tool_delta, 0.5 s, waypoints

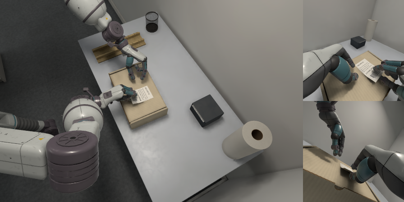R -102 868 447, 66 73 18, 68 -69 25, 4, tips 21 40 153, 24 76 155, 9 55 93. L -75 851 558, -1 81 -59, -100 -3 -2, 12, tips 21 -35 153, 23 -81 155, 9 -54 93. Base. Camera 992, 0 90 44, 100 0 0

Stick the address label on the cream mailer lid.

R499500500500500500500t501500500i500500500m500499499 L545474552496499499500t500500500i500500500m500500500 B500500500
